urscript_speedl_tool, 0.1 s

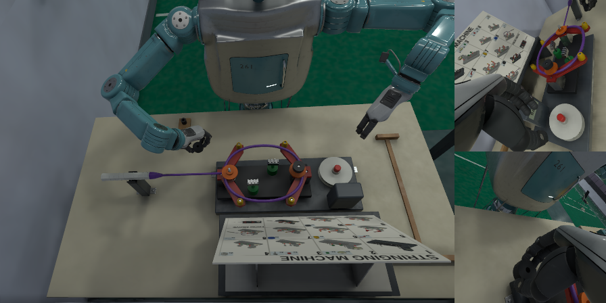R -176 822 464, 0 100 0, 79 0 61, 28, tips 16 27 124, 24 69 125, 6 70 125. L 348 707 442, 0 100 0, 68 0 73, 37, tips 15 -21 124, 24 -72 125, 6 -73 125. Base. Camera 972, -8 88 47, 100 9 0

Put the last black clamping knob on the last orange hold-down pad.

speedl(in_tool([-0.213, 0.046, -0.098, -0.01, -0.01, 0.25]), a=5) # right
rq_move(221) # right
set_thumb([0.000, 0.000, 0.000]) # right
set_index([0.000, 0.000, 0.000]) # right
set_middle([0.000, 0.000, 0.000]) # right
speedl(in_tool([0.000, 0.000, 0.000, 0.00, 0.00, 0.00]), a=5) # left
rq_move(157) # left
set_thumb([0.000, 0.000, 0.000]) # left
set_index([0.000, 0.000, 0.000]) # left
set_middle([0.000, 0.000, 0.000]) # left
set_base([0.000, 0.000, 0.00])
